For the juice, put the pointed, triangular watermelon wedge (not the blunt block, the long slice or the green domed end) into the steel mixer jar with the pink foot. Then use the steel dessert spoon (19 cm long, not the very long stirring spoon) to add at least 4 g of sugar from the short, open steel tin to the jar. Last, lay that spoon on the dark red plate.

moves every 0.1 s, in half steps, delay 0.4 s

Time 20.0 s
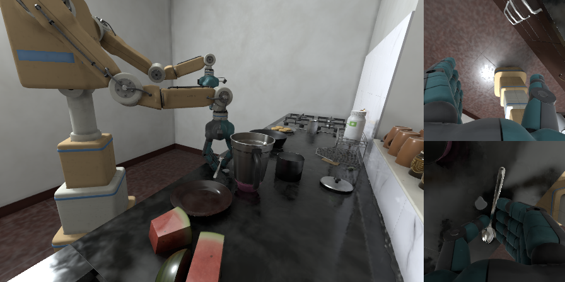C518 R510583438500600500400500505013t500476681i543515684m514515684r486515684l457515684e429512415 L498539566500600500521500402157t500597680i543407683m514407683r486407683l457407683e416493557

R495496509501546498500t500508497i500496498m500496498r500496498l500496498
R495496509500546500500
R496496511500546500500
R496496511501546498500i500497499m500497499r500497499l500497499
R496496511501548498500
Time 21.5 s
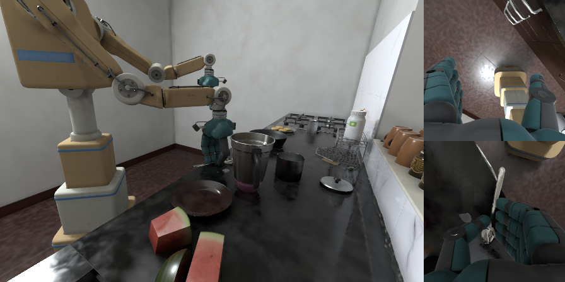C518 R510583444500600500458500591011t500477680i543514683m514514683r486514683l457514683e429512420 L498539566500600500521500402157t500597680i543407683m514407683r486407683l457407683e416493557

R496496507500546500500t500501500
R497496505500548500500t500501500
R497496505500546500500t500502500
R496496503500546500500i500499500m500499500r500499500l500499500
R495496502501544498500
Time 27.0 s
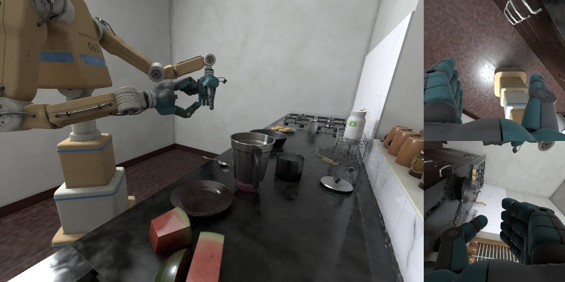C518 R483521454576500565488402515029t500471680i543526683m514526683r486526683l457526683e352531393 L498539566500600500521500402157t500597680i543407683m514407683r486407683l457407683e417492557

R497498501
hold
hold
hold
R497502501 L496502500
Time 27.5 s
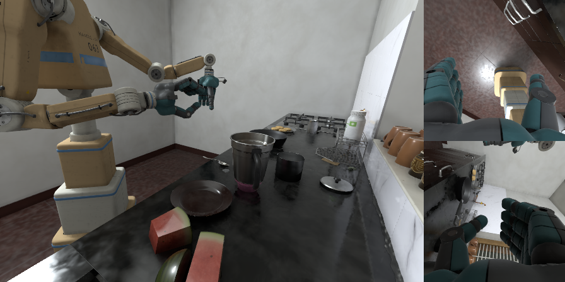C518 R483521454576500565488402515029t500471680i543526683m514526683r486526683l457526683e352531394 L498539566500600500522500402157t500597680i543407683m514407683r486407683l457407683e417493557

R497512501e510516499 L496510500e505506498
R498520499e511528497 L496520500e507516499
R498528499e511536497 L496528500e507524499
R498534499e510540499 L498532499e507528499
R497542501e509544500 L498542499e506534497
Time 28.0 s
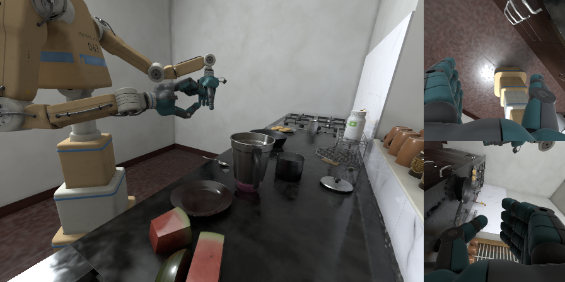C518 R483522454576500565487402515029t500471680i543526683m514526683r486526683l457526683e352531394 L498540566500600500522500402157t500597680i543407683m514407683r486407683l457407683e416493557

R497548501e508544502 L497548501e506536497
R497550501e507544504 L496548500e504538497
R496542500e509542500 L496542500e505536498
R496538498e510542499 L496538500e505534498
R498538499e510542499 L497536501e507532499
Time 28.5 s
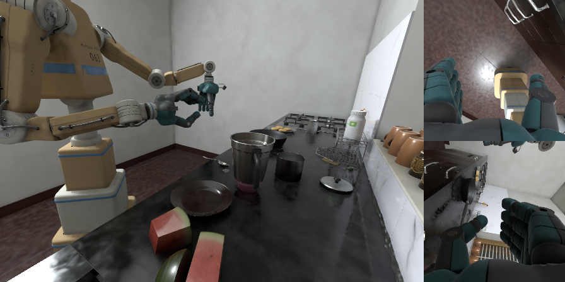C518 R483532454576500565488402515029t500471680i543526683m514526683r486526683l457526683e352540394 L498550566500600500522500402157t500597680i543407683m514407683r486407683l457407683e417502557

R497540501e510542499 L498538499e507534499
R497536501e510542499 L498536499e507534499
R497538501e510542499 L496538500e505534498
R498536499e510542499 L496536500e507534499
R498540499e510542499 L496540500e507536499
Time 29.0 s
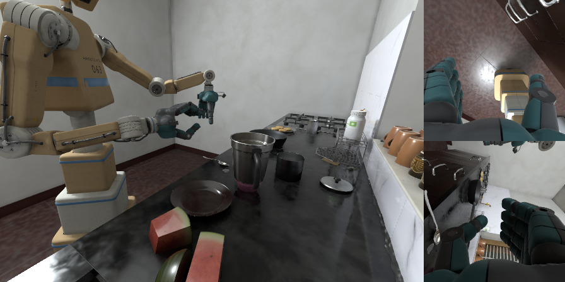C518 R483545454576500565488402515029t500471680i543526683m514526683r486526683l457526683e352551394 L497563566500600500522500402157t500597680i543407683m514407683r486407683l457407683e416514557

R497538501e510542499 L498538499e507534499
R497536501e509542500 L497536501e507534499
R497538501e510542499 L497536501e507534499
R498538499e510542499 L496538500e507536499
R498538499e510542499 L496538498e507536499
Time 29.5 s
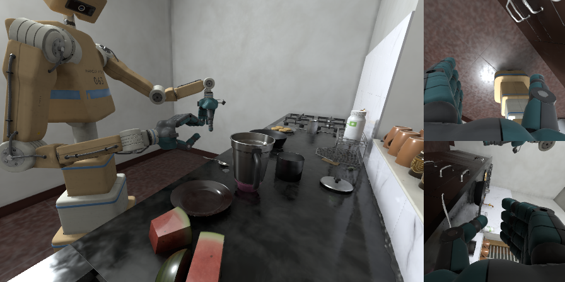C518 R483556454576500565488402515029t500471680i543526683m514526683r486526683l457526683e352563394 L497574566500600500522500402157t500597680i543407683m514407683r486407683l457407683e416526557

R497536501e510542499 L496536498e507536499
R497538501e509542500 L497538501e507536499
R497538501e510542499 L497538501e507536499
R498538499e508542498 L497538501e507536499
R498536499e508542498 L498534499e507536499
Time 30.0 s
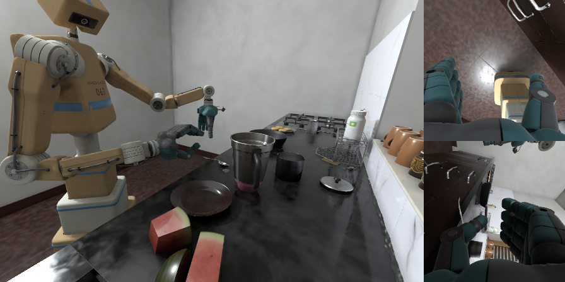C518 R483567454576500565488402515029t500471680i543526683m514526683r486526683l457526683e352574394 L497585566500600500521500402157t500597680i543407683m514407683r486407683l457407683e417537557

R497538501e508542498 L498536499e507538499
R497540501e508542498 L496540498e507538499
R498540499e508542498 L496540500e507538499
R498538499e508542498 L497538501e506538501
R497536501e508542498 L498534499e508538502
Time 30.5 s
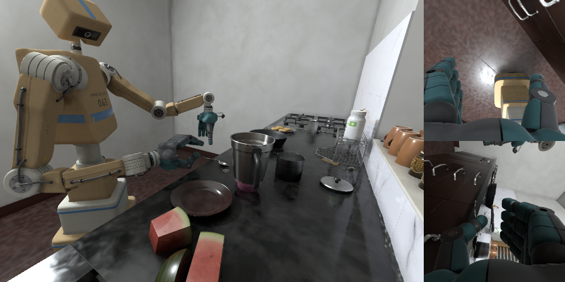C518 R483578454576500565488402515029t500471680i543526683m514526683r486526683l457526683e352585393 L497596566500600500521500402157t500597680i543407683m514407683r486407683l457407683e417550558

R497532501e509542496 L498530499e509538500
R498524499e511540492 L498524499e510534503
R498514499e512526495 L497514501e508520502
Re510512499 Le507506499
hold
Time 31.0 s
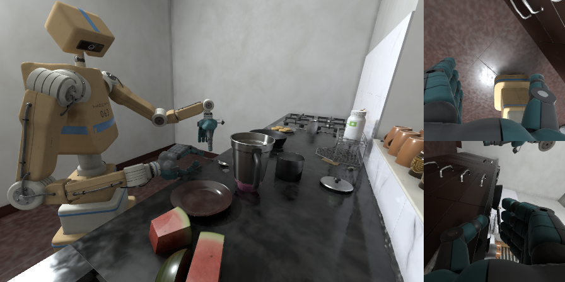C518 R483590454576500565488402515029t500471680i543526683m514526683r486526683l457526683e352596393 L497607566500600500522500402157t500597680i543407683m514407683r486407683l457407683e417562558

hold
L498500499
hold
hold
R515498510497506501500
